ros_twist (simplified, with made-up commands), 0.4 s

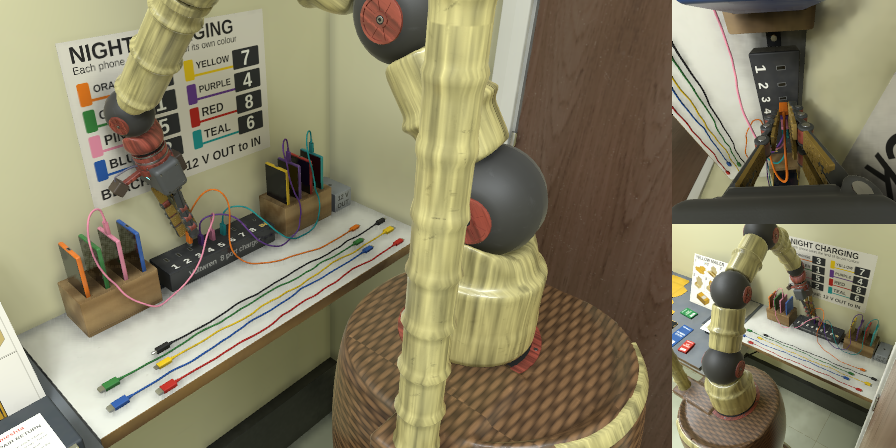R 669 23 100, 4 -30 -95, 100 0 5, 14. Base. Camera -239 533 695, 60 -62 -51, -72 -70 0

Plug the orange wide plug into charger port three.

twist: {linear: {x: -0.003, y: 0.001, z: -0.032}, angular: {x: -0.03, y: -0.01, z: 0.00}}
gripper: {position: 0.008}
cmd_vel: {linear: {x: 0.000, y: 0.000}, angular: {z: 0.000}}
